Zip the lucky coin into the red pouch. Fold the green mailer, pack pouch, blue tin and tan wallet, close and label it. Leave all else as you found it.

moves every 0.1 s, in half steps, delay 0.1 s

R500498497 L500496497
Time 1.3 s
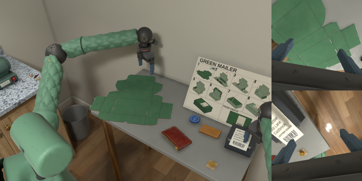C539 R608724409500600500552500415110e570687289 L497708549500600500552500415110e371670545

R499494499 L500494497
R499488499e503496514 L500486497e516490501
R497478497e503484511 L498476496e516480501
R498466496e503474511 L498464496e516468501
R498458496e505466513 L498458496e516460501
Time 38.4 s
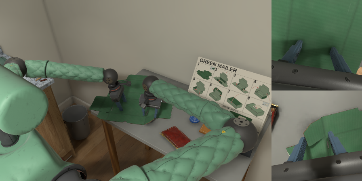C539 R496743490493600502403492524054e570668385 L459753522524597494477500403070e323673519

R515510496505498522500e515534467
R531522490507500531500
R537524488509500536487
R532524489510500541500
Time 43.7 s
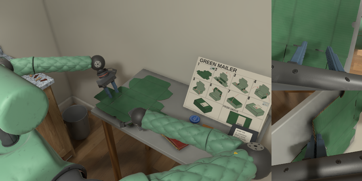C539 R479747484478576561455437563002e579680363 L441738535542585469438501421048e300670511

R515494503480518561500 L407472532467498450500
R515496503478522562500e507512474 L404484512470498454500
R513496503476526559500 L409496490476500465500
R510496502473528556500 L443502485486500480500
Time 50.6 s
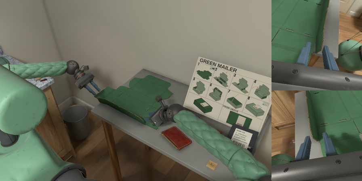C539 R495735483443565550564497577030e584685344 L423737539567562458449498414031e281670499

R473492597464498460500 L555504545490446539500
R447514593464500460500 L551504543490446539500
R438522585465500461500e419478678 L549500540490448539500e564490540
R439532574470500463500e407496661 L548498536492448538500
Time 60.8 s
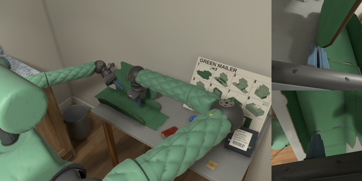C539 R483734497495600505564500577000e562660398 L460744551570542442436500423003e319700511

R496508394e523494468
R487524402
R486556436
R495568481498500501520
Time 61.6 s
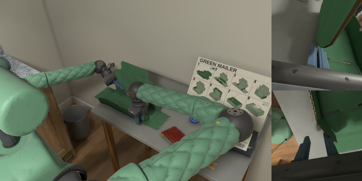C539 R485746482500600500564500577040e568663390 L460744552570542442437500423003e318700512

R490496544
R474500547
R461496550
R456496547502500499486
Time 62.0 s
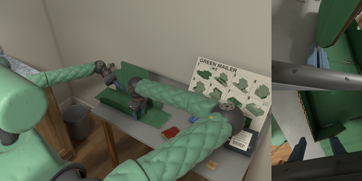C539 R482746492500600499564501577054e563663396 L460744552571542443437500422003e319698511

R455498537e455510552
R459498526500500500460e460504546
R473498512500500500460e474504529
R484498500503500500490e486510514
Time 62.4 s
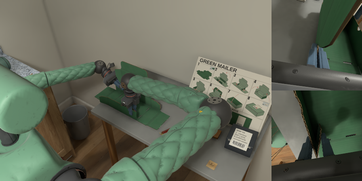C539 R473746499500600499564501577010e554663407 L460744552571542443437501422003e318699511

R491498495503500500495
R491500492
R492500494503500500494
R499498496503500500536
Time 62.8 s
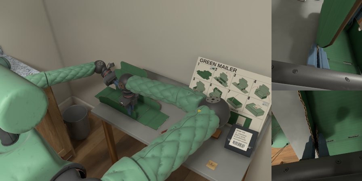C539 R471746499501600500565500576009e554664407 L460744552570542443437500423003e319699511

R512498498
R524498501
R533496502
R536492496
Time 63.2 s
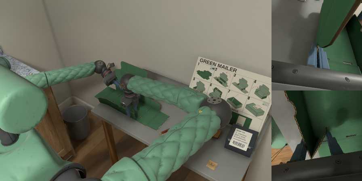C539 R474746499500600500564500577045e555664406 L460744552570542443437500423003e319699511

R548478476
R557468459e537486457
R540474467e522486474
R516486484e505500493
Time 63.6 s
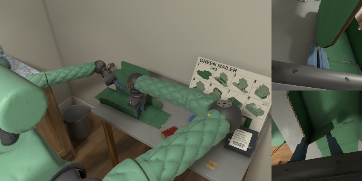C539 R484742494500600500564500576045e561662398 L460744552570542443437500422003e319699511

R500496497e494508508
hold
hold
R524500498517518512460
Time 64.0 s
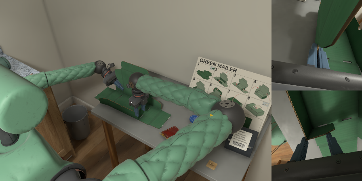C539 R485741494500600500564500577045e563660397 L460744551570542443437500422003e319699511

R547502498535538520460
R563502492544548526460
R562498493546550527471
R560498500544548526500
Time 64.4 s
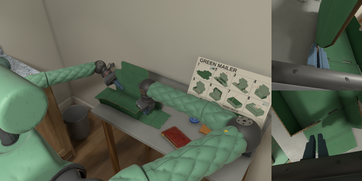C539 R494742493490596525582494556001e572666382 L461744551570542443437500423003e319699511

R560498507544548526500
R562498519543544524500e521562421
R565500532538538521500
R569504552524524514500
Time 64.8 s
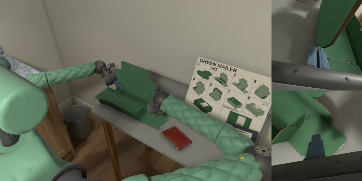C539 R507742496488582557597498525000e580678361 L460744551570542443437500423003e319699511

R566508570
R522510580e474508566
R472508570e467510579
R452504524e475514552
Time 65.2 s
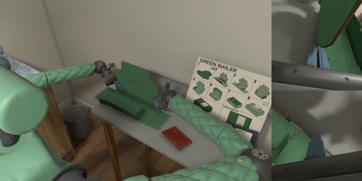C539 R515745513488577563598500518000e577684366 L460744551570542442436500423003e319699511

R455500477e494514508
R456498456
R450498464
R443496485
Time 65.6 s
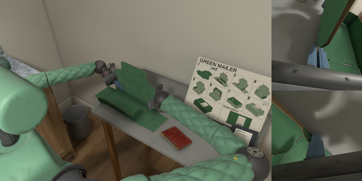C539 R506745508489577563598500517000e577686365 L460744551570542442436500423003e319699511

R443498503
R444498517
R453498525e474508550
R463498530e474502550
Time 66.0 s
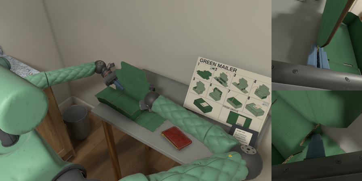C539 R494745510489577563598500517000e573689373 L460744551570542442436500423003e319699511

R472496536
R484498537
R494496536
R500496528
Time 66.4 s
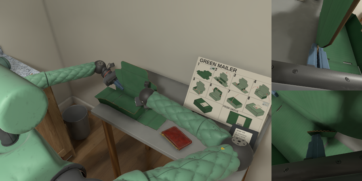C539 R490745518489577563598500518000e568689380 L460744552570542442437500423003e319699511

R501496520
hold
R502496496
R500496474
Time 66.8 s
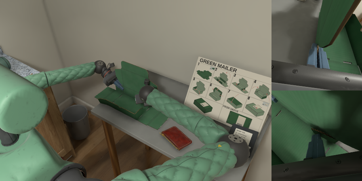C539 R490745521488577563598500518000e567689382 L460744552570542442437500423003e319699511

R502496455
R514498447e519500466
R525498448e522496461
R535498458e519498464
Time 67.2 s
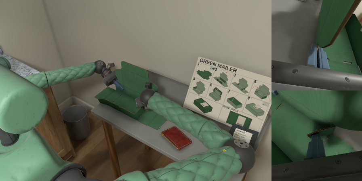C539 R493745512489577563598500518000e572688374 L460744552570542443437500423003e319699511

R535494466502504499500e514500470
R522470467506518498500
R505446459510536497528
R480440460515550496500
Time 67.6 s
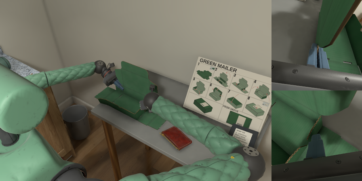C539 R498741505495575566600499509000e575688368 L460744552570542443437500423003e319699511

R465452467519560495500e466544541
R452480472519564495500
R447500473521566493500
R445518470521566493500e419586577
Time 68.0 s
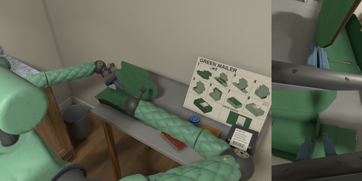C539 R490734499527566570594497467028e570697373 L460744552570542443437500423003e319699511

R449522472519562495500e417574576
R466514481513540497500
hold
R501498494
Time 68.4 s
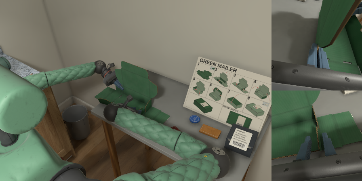C539 R482738495552558563577500436028e555711386 L460744552570542442436500423003e319699511

hold
hold
hold
R516516516
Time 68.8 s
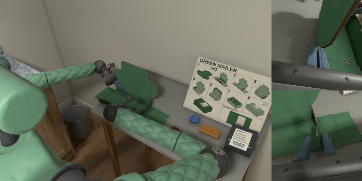C539 R482738494552557563577500436028e555711386 L460744552570542442437500423003e319699511

R529534533
R537542539500498500500e499506496
R536538538e500502497
R529522533e498498504
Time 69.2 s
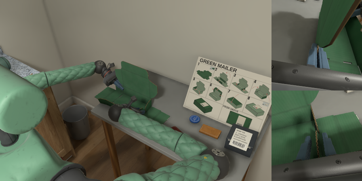C539 R489746502552558563577500437028e555712385 L460744552570542442437500423003e319699511

R519506523500498500500
R509496511
hold
hold
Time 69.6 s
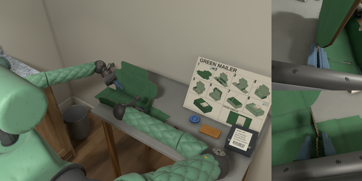C539 R491747506551558564578500437028e556712385 L460744552570542443437500423003e319699511

R502498499502500499472
hold
hold
hold
hold
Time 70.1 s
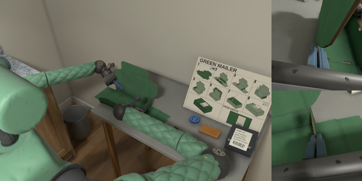C539 R491747506551557564578500437002e556712385 L460744552570542443437500423003e319699511

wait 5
R500500497 L500498497502500499517
hold
hold
L500496497
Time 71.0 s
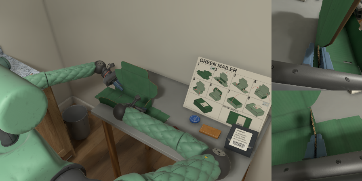C539 R491747506551557564578500437002e556712385 L460744552570542443437500423020e319699511

hold
hold
L474480519
L448464540
L432454553
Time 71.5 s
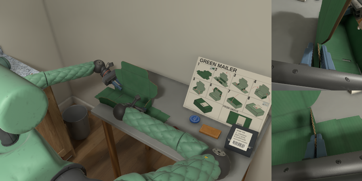C539 R491747506551557564578500437002e556712385 L455741556570542443437501423020e316697511

R499500498 L440460547500496503480e494482505
L471476534504478515500e481472502
L502494519509458526500e470466499
L516504510511448532500e470462499
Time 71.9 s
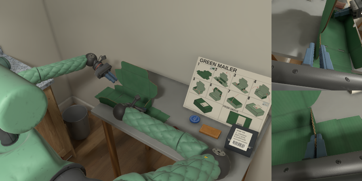C539 R491747506551557564578500437002e556712385 L448737564573550455449497414000e309690510

L516504510512444534500e478458502
L513508510512444534500e485456504
L512512505513448531500
L512526493510458525500
